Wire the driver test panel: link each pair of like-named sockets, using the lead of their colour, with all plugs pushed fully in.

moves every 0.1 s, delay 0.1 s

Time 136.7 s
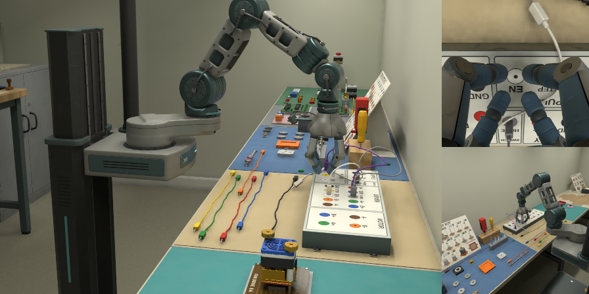C514 R575608637500600500582500557035t500472658i527500658m500527658r476500658e520502660

R486495508500487501500t500501500
R485495508500487502500i499500500m500499500
R486495508500486502500
R486497508500486502500t500501500
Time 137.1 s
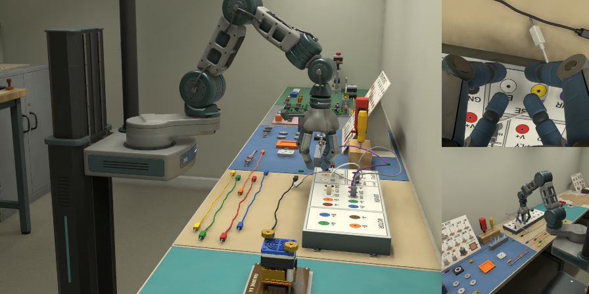C514 R569606640498600500569501572035t500473658i527500657m500527658r475500658e516499662

R486501508500486501500m500499500
R486506508500487501500i499500500
R486508508500487501500t500501500m500499500
R486508508500486502500
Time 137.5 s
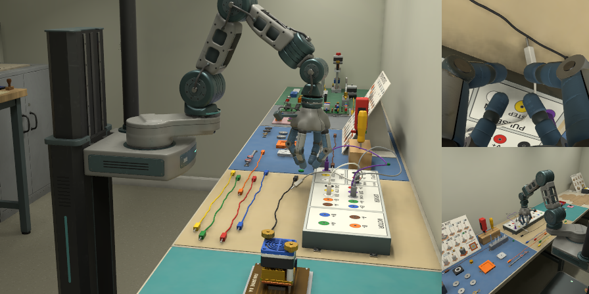C514 R563608644497600499553502585033t500474657i526500657m500526658r475500658e513497664

R486508508499486501500
R487508507499488501500
R491505505500493501500
hold
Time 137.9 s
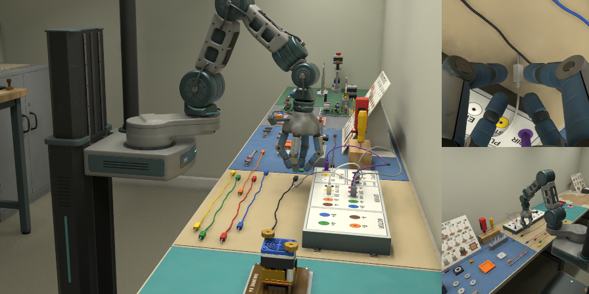C514 R558611647495600498538504593032t500475657i526500657m500526657r475500658e511496666

hold
hold
R499509499502503495500e498501500
R497519499504505489500
R495523500505507487500
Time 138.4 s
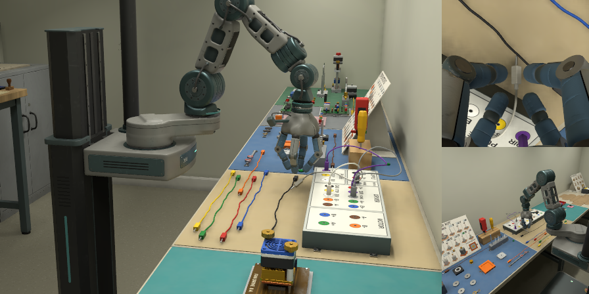C514 R557613647500600500540500592032t500475657i526500657m500526657r475500658e510497665

R496522500505507487500
R498518500503504492500
R499513500t500505500i496500500m500495500r505500500
R499508500
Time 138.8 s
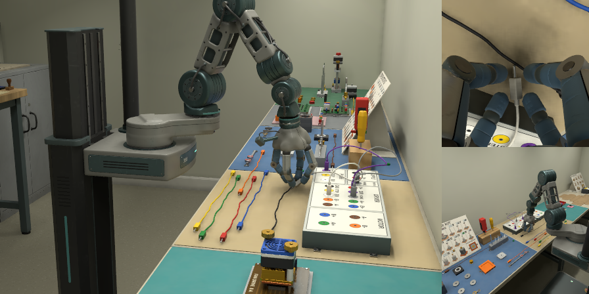C514 R557622647515599505546489588032t500475657i526500657m500526657r475500658e512498661

Rt500505500i496500500m500495500r505500500
Rt500505500i496500500m500495500r505500500
R500500500t500505500i496500500m500499500r501500500
Rt500501500i496500501
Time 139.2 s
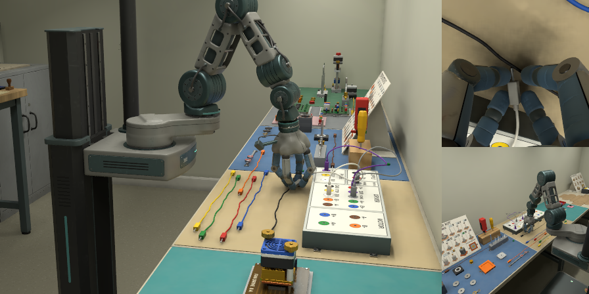C514 R556623647515599505546489588022t500480658i521500657m500522658r479500658e512498660

Rt500499499i496500500m500500499r500500499
Ri495500500
Rt500499500i494500500
Ri495500500
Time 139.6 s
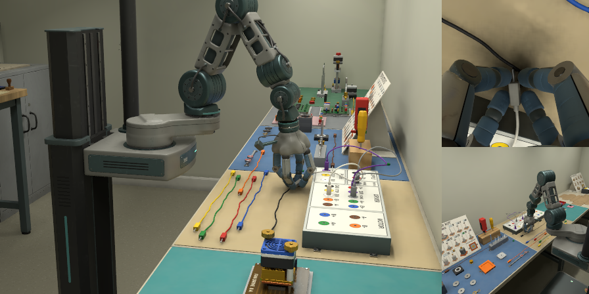C514 R556624647515599505546489588023t500480657i516500658m500522658r479500658e512498660

Ri495500500
Rt500504498i494500496m500493497r507500497
Rt500512494i483500490m500482491r519500491
R500499500t500518490i474500482m500472484r529500484
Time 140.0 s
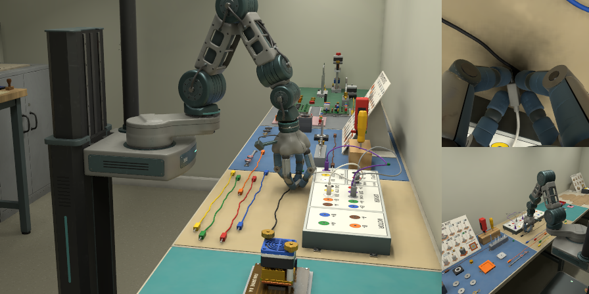C514 R556623647514599505546489588020t500482657i512500657m500521657r479500657e512498660

R500498500t500518490i474500482m500472484r530500482
R499496499t500513493i479500486m500479488r527500485
R497494499499500500500t500506498i485500491m500486493r523500488
R492494497496495502500t500503499i484500489m500485491r525500486
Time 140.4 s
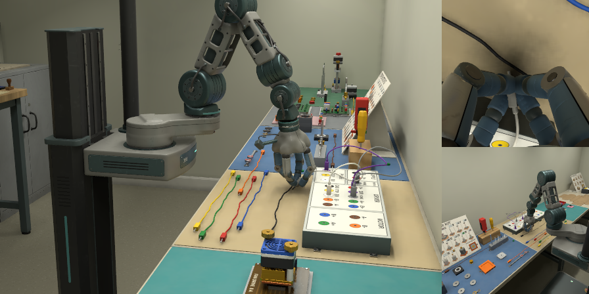C514 R556622647515599505546489588004t500491652i507500654m500513654r479500658e511497661

R489495496494490505500r526500485
R488496495492488507500m500484490r527500485
R488496495491487507500i483501489m500483490
R487496495491487507500t500505497i482501487m500482489r529501483
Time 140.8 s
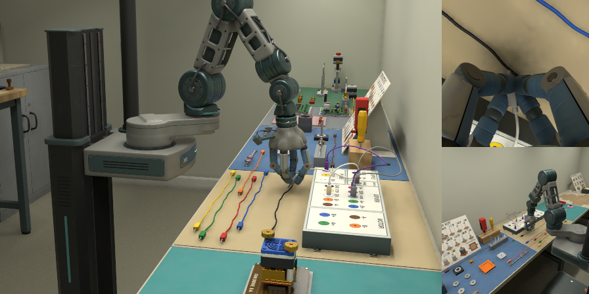C514 R551620644507600497533501594004t500490653i507500654m500514654r479500658e509496665

R487497495492488507500i481501487r529501482
R487500494492488507500i481501487m499481488r530501482
R486503494491487507500i481501486r531501481
R486505495491487507500i480501486m499480487r531501481e505504513
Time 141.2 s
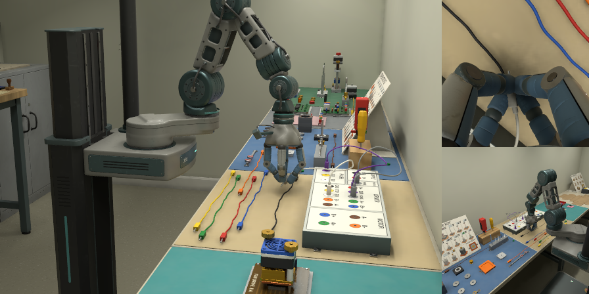C514 R545620642499599485514515598004t500490653i507500654m500513654r479500658e509496669

R486505495491488507500t500506497i480501485m499479487r532501480e505505514
R486504495491488506500t500507496i478501484m499478485r533501479e504505513
R487504494492488506500t500505498i483501489m499483490r525501486e504505512
R492504497495493504500t500502499i494500497m500494497r509500496e504505509
